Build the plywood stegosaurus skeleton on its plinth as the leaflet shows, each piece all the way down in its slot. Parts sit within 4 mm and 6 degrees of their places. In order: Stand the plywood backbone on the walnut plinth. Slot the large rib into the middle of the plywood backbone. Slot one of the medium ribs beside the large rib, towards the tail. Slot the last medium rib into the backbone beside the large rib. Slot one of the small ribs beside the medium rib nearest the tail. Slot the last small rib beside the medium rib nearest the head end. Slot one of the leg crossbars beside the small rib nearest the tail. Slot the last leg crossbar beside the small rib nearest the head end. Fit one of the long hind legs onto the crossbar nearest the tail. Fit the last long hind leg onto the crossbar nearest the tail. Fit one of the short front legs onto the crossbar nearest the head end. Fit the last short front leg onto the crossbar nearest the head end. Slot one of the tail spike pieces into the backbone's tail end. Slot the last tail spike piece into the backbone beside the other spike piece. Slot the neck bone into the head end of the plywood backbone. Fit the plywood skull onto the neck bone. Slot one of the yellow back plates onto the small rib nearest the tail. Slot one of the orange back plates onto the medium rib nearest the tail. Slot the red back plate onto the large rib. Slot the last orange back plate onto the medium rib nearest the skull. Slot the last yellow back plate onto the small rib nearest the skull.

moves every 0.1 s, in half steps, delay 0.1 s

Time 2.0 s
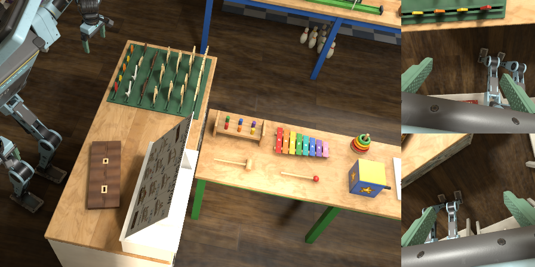C554 R362821432501600500455500411110e286776420 L411830606501600499455500411110e385793677

hold
R500494500e497486506 L500494500
R500480500e494462513 L500480500e506494501
R500462502498500498500e491440519 L500464500498500498500e506482501
R498450502e491428521 L500452502e500462502
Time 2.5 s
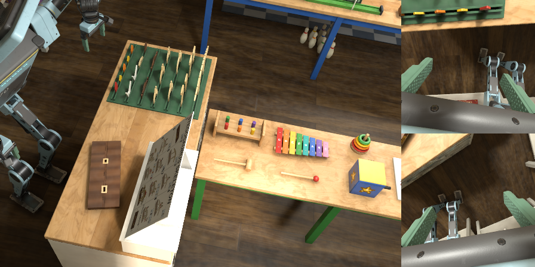C554 R362817432502600499455500411110e284769422 L411825606501600499455500411110e386791677

R498440502e492424523 L498444502e494444499
R500446500e497432520 L498448500e494442499
R500456500e498440516 L500456500e494446501
R500462500e496442514 L500460500e492448501
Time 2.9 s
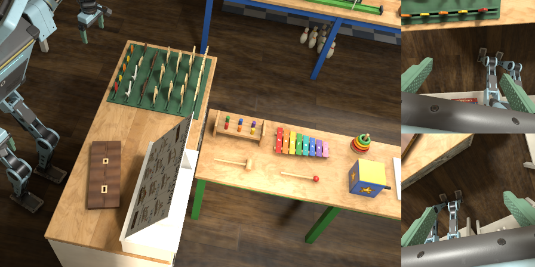C554 R361805432502600499455500411110e283754427 L411814606502600499455500411110e384779677

R500464500e498444514 L500464500e492446501
R500472498e500446512 L500470500e494448501
R502488498502500502500e505456509 L502484500502500502500e496458499
R502502498 L502500498
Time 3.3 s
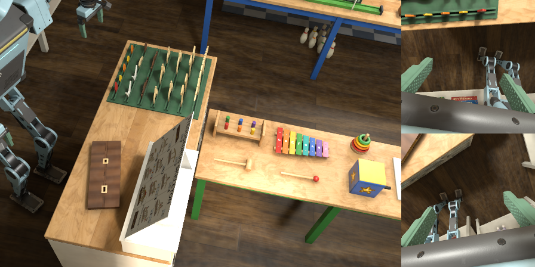C554 R362798432501600499455500411110e284742430 L411808607501600499455500411110e383768677

R502506498
L500498500
hold
hold
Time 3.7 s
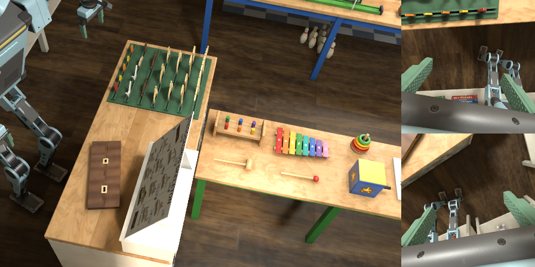C554 R362799432501600500455500411110e284742429 L411808606501600500455500411110e383768677

B501501497
B505503487
B511506471
B517509456
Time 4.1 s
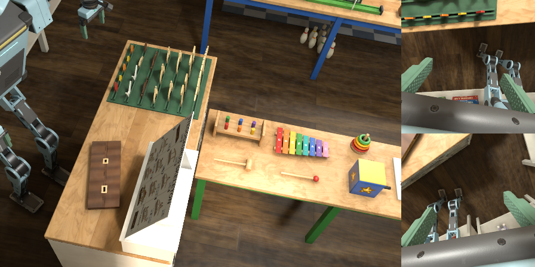C554 R358799430501600500451500413110e281742431 L415808602501600499451500413110e390768674

B522512444
B526513436
B528514431
B528514431
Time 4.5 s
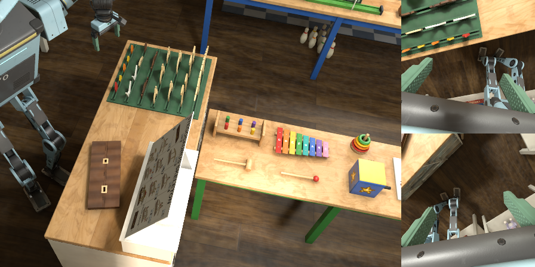C554 R346799421501600499436500423110e270742437 L434808580500600499436500424110e423767655

B526513434
B523511442
B518509453
B513507466
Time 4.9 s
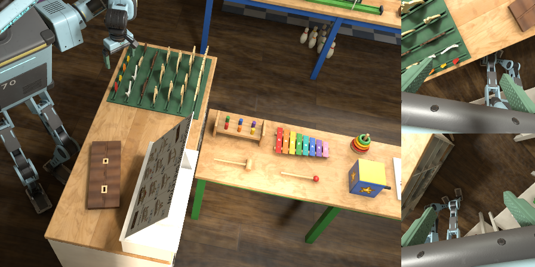C554 R332799415501600499422500437110e260742444 L448808554500600500422500437110e450767632

B507504482
hold
hold
hold
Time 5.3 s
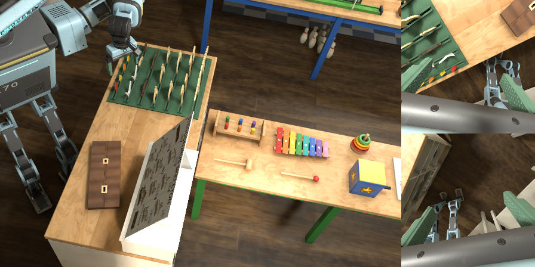C554 R330799415501600499421500439110e259742446 L449808551500600499421500439110e454767627

hold
hold
hold
hold
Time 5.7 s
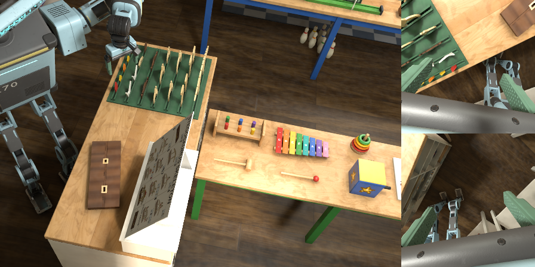C554 R330799415500600499421500439110e259742446 L449808551500600499421500439110e454768627

L498500500500498502500
L498500498499494506500
L499502496497492508500
L497502493496490510500e499502504
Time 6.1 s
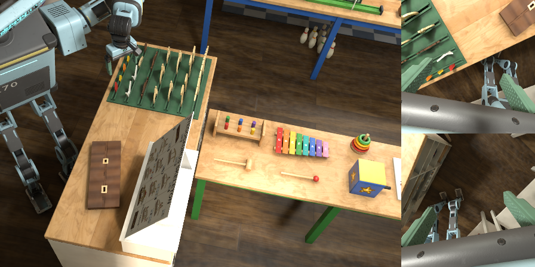C554 R330799415500600499421500439110e259742446 L449808551497600498423496436110e454769627

L495500493496488514500
L495498491494486515500e497502506
L496500489493482517500e497504506
L496498487493480521500e497504504
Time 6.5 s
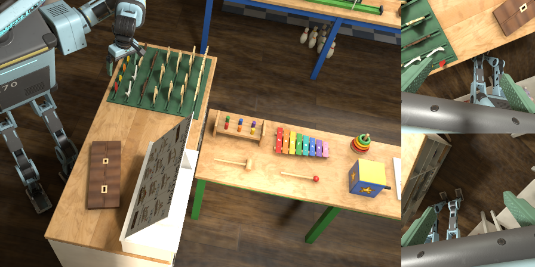C554 R330799415501600499421500439110e259742446 L448808549486599493432485428110e454769628

L499498484492478523500e499508504
L499496482492474525500e502512502
L499494480491472529500e501514506
L503490478491468531500e499512508
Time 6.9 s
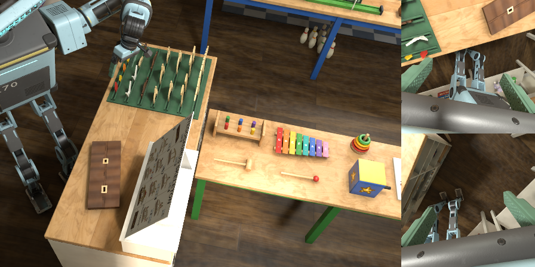C554 R330799415501600499421500439110e259742446 L447807545469593483451469419110e454771629

L506488477491466533500e499514508
L510486473490464535500e499514506
L517484470490462539500e499512506
L523482469491458541500
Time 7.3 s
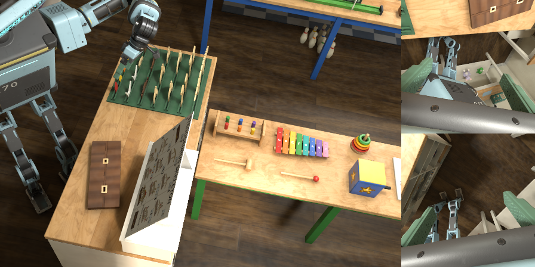C554 R330799415500600499421500439110e259742446 L450804539452581465486454413110e454774631

L531478468491456543500
L540478468491456545500
L549476469491454547500
L559478471492450549500e499518506
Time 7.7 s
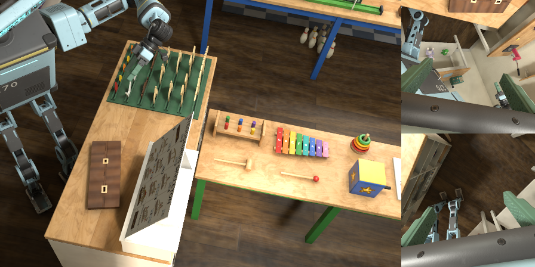C554 R330799415501600499421500439110e259742446 L459799533443559442532451419110e454777632

L571478475492450551500e501522504
L580480478491450555500e501522504
L594484482493448558500e502518502
L605490488493446558500e502516500
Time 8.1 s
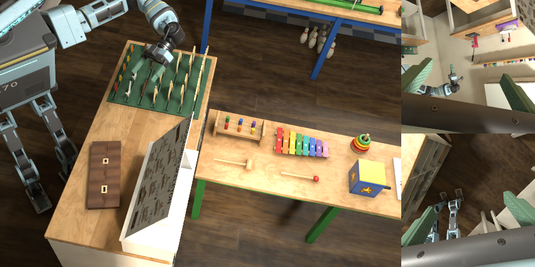C554 R330799415501600499421500439110e259742446 L477794528451531418577470443110e455782632

L614496498493446560500e502516500
L622502507490446561500e502520500
L631510519490444561500e502524502
L635522529490444563500
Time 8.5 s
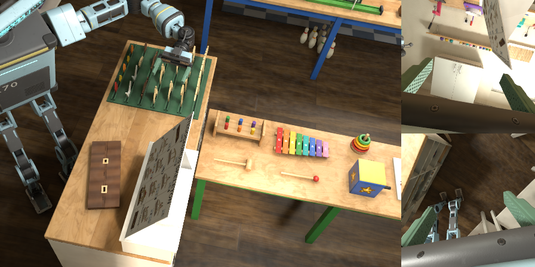C554 R330799415501600499421500439110e259742446 L504795530480508402598510481110e455787632

L639526540488444563500
L643540553486442565500
L649540568481438572500e504518499
L644532577476434577500e499512504
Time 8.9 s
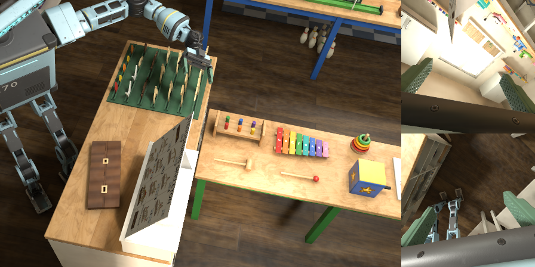C554 R330799414501600499421500439110e259742446 L535802542522497403580558516110e456790631

L618512575469436578500e494498511
L585492566466442574500e487486518
L555484551464452571500
L531474537461458569500
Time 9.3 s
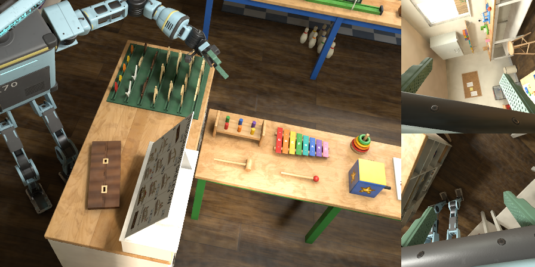C554 R330799415500600499421500439110e259742446 L555802556562499421525595518110e454789634

L512466528459462566500
L497468522462468563500
L487476518464468559500
L483488518471468554500e481484517
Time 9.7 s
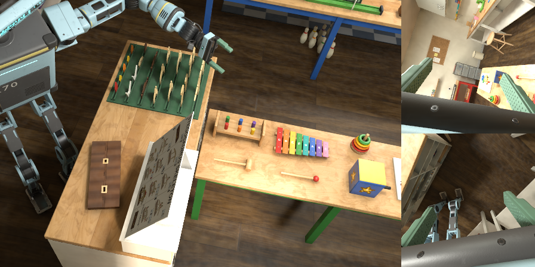C554 R330799415501600499421500439110e259742446 L555796562578512438476596488110e449784639

L485504518483470546500
L492524523500470536500
L500538528516472529500
L507554532529476523500
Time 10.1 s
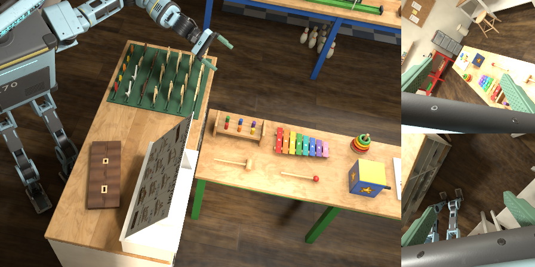C554 R330799415500600499421500439110e259742446 L553800567583534456453585477110e448782639

L512562536537478520500
L512564542544482519500e524522477
L505564543548486520500
L499562544547486522500
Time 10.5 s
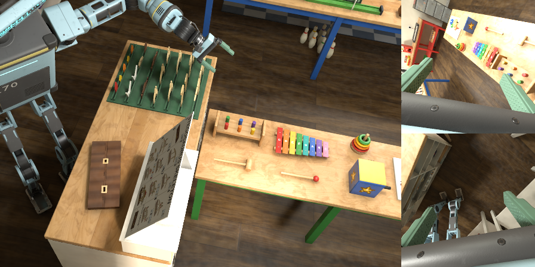C554 R330799415500600499421500439110e259742446 L555814575580557482442581496110e452785635

L493558543545488523500
L487554543543490525500
L481548542541490525500
L475544541540492527500
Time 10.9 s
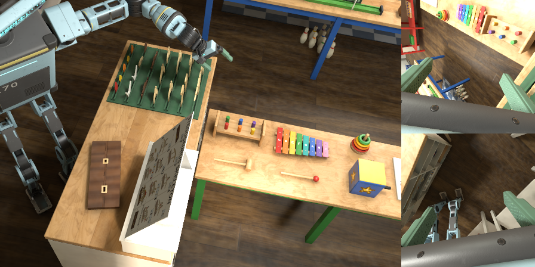C554 R330799415501600499421500439110e259742446 L552827584569572509428567516110e457790630

L471538540536492530500
L467534539531492533500
L465530543527492537500
L465524543518492541500
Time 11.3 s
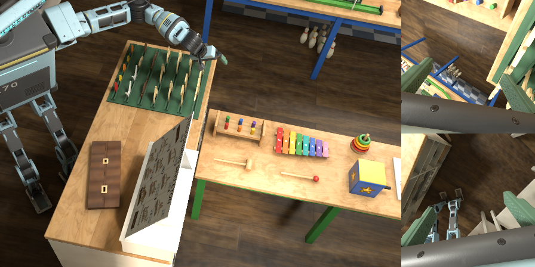C554 R330799415501600499421500439110e259742446 L545835593548582531413541525110e460794625

L471516540506494541500e510504485
L481508531493494533500e506498489
L486500522486494526500e505494495
L487502516484496522500
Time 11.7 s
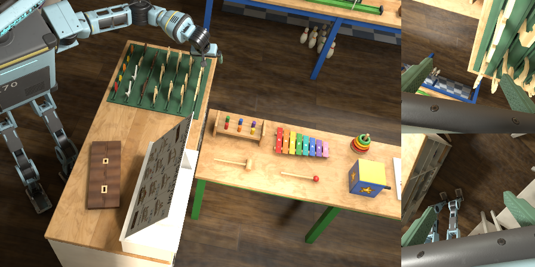C554 R330799415501600499421500439110e259742446 L540837601523593529404518521110e461794623

L492498513485498518500
L492498511485498516500
L491496509484500514500
L493494507484500512500
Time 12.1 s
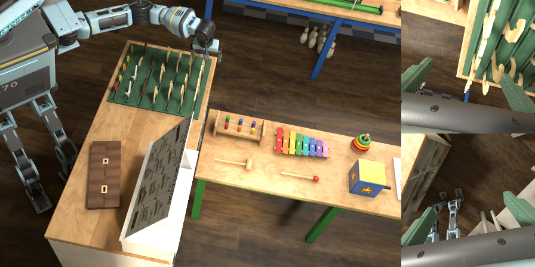C554 R330799415500600499421500439110e259742446 L538837603511598518402508519110e462794622

L493494507486500512500
L493496503486500510500
L495494503487500508500e502490502
L495494503489500506500
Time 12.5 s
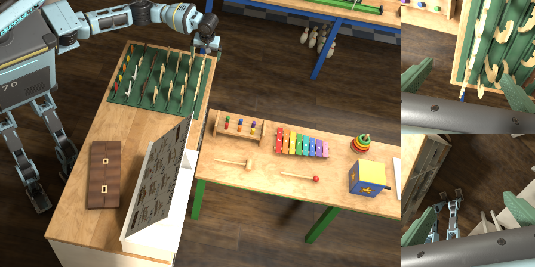C554 R330799415501600499421500439110e259742446 L537836604504600507402502518110e462793622

L496494501491500505500
L498498502493500505500
L498498502493500503500
L498498500
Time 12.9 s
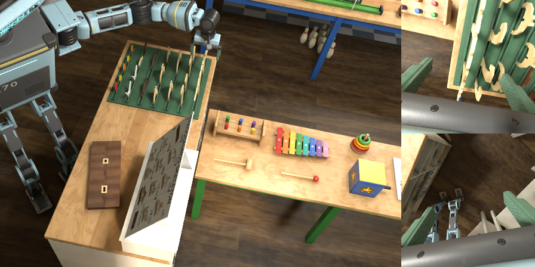C554 R330799415500600499421500439110e259742446 L536835604500600501402500518110e462792622

hold
hold
hold
L500510502498500502460
L497518504498500502460
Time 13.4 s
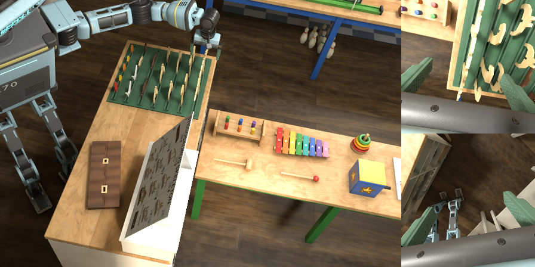C554 R330799415501600499421500439110e259742446 L536835604500600500402500518110e462792622

L497524504498498500460
L497524504498498500460
L497522504498500502460
L500518502498500500461
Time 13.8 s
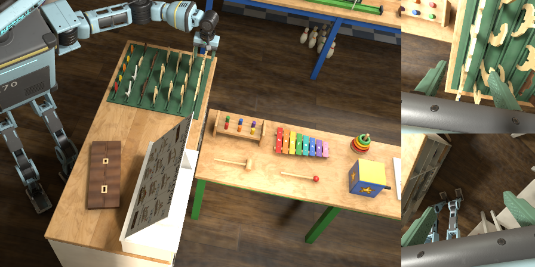C554 R330799415501600499421500439110e259742446 L535840605500600499402500517054e461793623

L500512500
L500504502500500500500
hold
hold
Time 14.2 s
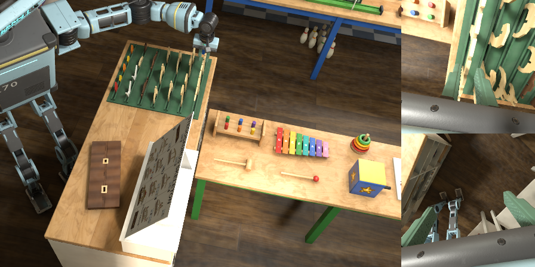C554 R330799415501600499421500439110e259742446 L535842605500600498402500517022e461793624

hold
L500512498
L500524498
L500530498
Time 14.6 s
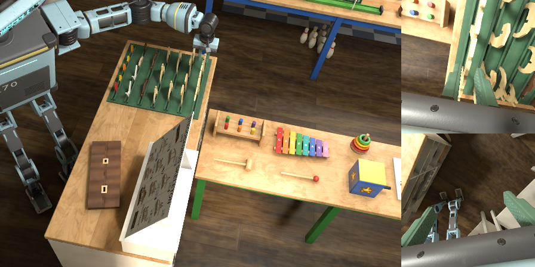C554 R330799415501600499421500439110e259742446 L535844605500600498402500517022e461793624

L500532500
L500530500
L500524502
L500512502
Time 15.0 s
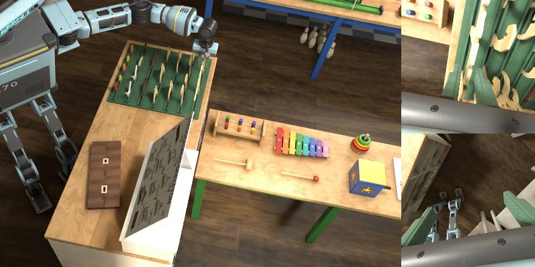C554 R330799415501600499421500439110e259742446 L536850605500600498402500517022e461794624

hold
hold
L500500500500500500478
hold
hold
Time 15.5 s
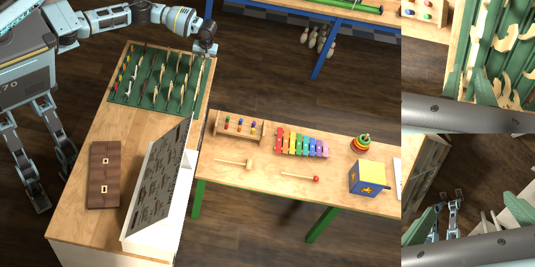C554 R330799415501600499421500439110e259742446 L535851605500600498402500517013e461794624

hold
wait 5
L498500500
hold
hold
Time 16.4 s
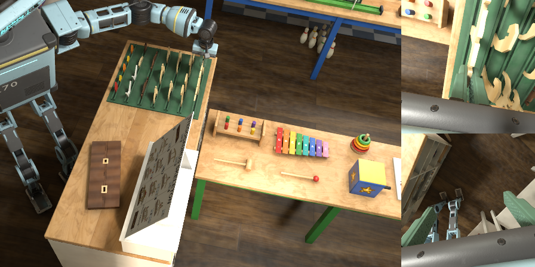C554 R330799415501600499421500439110e259742446 L535851605500600498402501517005e461794624

hold
L500482500
L498462498
L493442491
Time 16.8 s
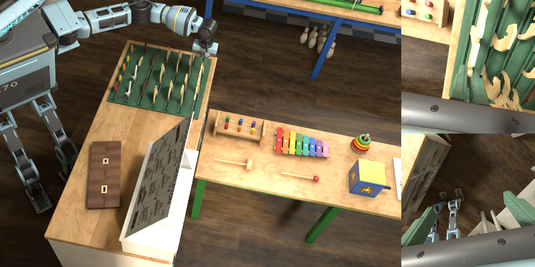C554 R330799415500600499421500439110e259742446 L535847605500600498402500517005e461793624

L487430480
L477418466500498500500
L471410453500496500500
L464410444500496500500
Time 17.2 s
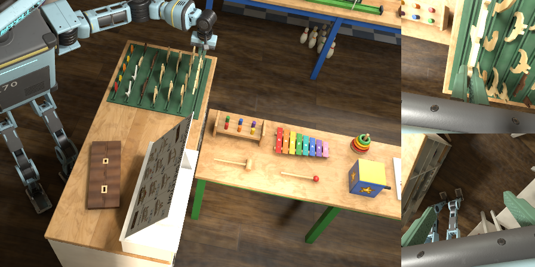C554 R330799415500600499421500439110e259742446 L531829598500600498401501516005e460791625

L459418439
L457434439500496500500
L459446441
L461458441500496502500e510494485
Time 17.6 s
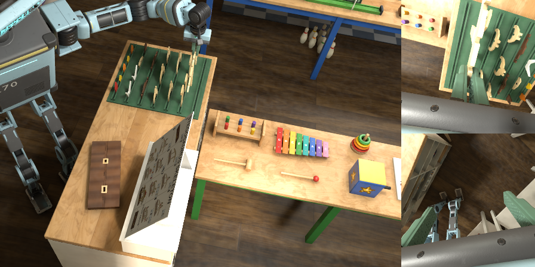C554 R330799415500600499421500439110e259742446 L521814585501600498401501514005e461790623

Re500498502 L461470439e506484489
L459478439500498500500e506482491
L449486427500496500500e506486491
L442502416500496500500e508492487
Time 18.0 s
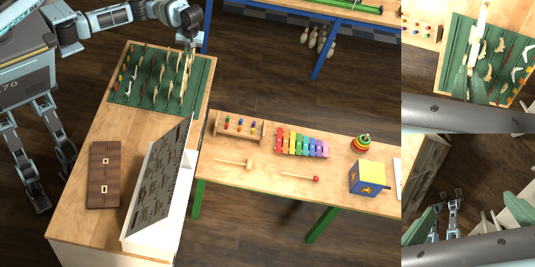C554 R330799415501600499421500439110e259741446 L512809571500600499401501511005e462787620

L439524413500496502500e511500483
L439532411500496502500e511502480
L439530411498494500500e512498474
L437526411498494500500
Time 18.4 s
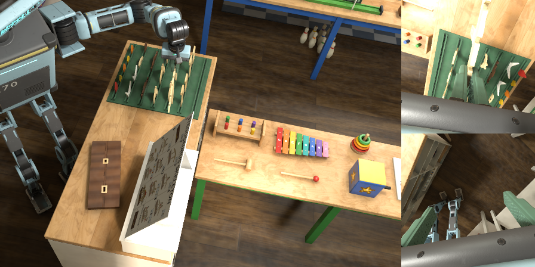C554 R330799415500600499421500439110e259741446 L499815552500600499400500507005e465787616

L437522409500496502500
L437518409500496502500
L437516409500496500500
L437518409500496500500e516490436
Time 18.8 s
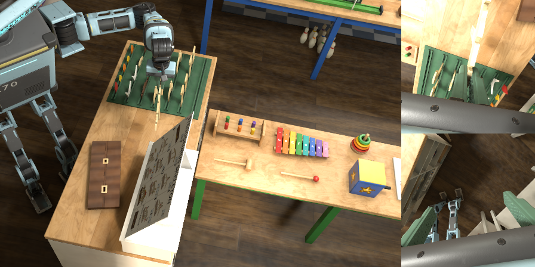C554 R330799415500600499421500439110e259741446 L485819532500600499400500503005e469787604

L437520409498494500500
L437520411498494500500
L437524411500496500500
L439522409500496500500
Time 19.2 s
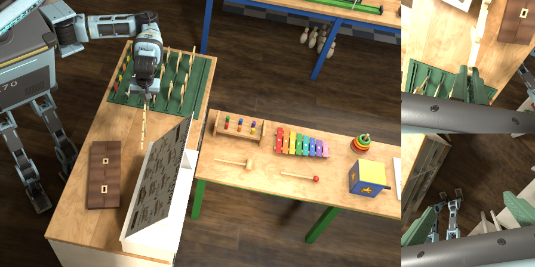C554 R330799415500600499421500439110e259741446 L471824512500600499400500499005e471786587

L439522411500496500500e500498413
L437522411498496500500e494494410
L437520411498496500500
L439522411500494500500
